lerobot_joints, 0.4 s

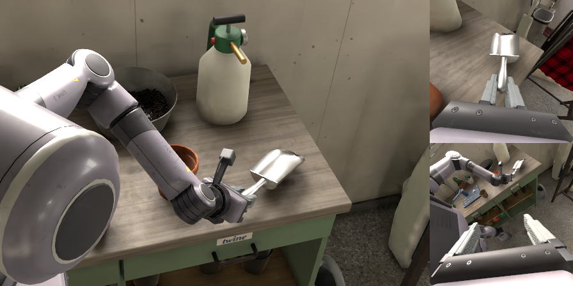R joints 57 38 -27 127 -79 89 13, 338 -87 1157, 3 76 -65, 92 -28 -28, 94. L joints 70 54 -109 102 11 -72 -65, 516 380 848, 67 44 -60, 55 -84 0, 21. Torso joints 418. Camera 157 -379 1783, 26 68 -69, 95 -30 6
{"right_j1.pos": 56.7, "right_j2.pos": 38.1, "right_j3.pos": -26.8, "right_j4.pos": 127.2, "right_j5.pos": -79.2, "right_j6.pos": 88.7, "right_j7.pos": 13.1, "right_grip.pos": 100, "left_j1.pos": 70.4, "left_j2.pos": 54.1, "left_j3.pos": -109.4, "left_j4.pos": 102.3, "left_j5.pos": 11.3, "left_j6.pos": -71.6, "left_j7.pos": -65.0, "left_grip.pos": 23, "t1.pos": 417.8}

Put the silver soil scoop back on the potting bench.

{"right_j1.pos": 56.7, "right_j2.pos": 38.1, "right_j3.pos": -26.7, "right_j4.pos": 127.2, "right_j5.pos": -79.2, "right_j6.pos": 88.7, "right_j7.pos": 13.0, "right_grip.pos": 100, "left_j1.pos": 67.9, "left_j2.pos": 51.6, "left_j3.pos": -109.8, "left_j4.pos": 98.5, "left_j5.pos": 9.6, "left_j6.pos": -71.0, "left_j7.pos": -63.3, "left_grip.pos": 0, "t1.pos": 417.9}
